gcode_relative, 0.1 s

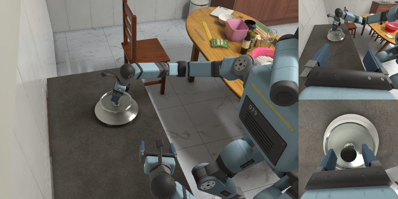R 653 -507 126, 35 -12 -93, -34 -94 0, 70. L 612 44 342, -21 -95 -21, -96 25 -13, 94. Camera 843 612 1141, -24 -69 -68, -96 29 4

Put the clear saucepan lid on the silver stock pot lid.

T1 G91 G1 X-1.1 Y0.1 Z14.5 A0.1 B-0.3 C0.0 S94.0
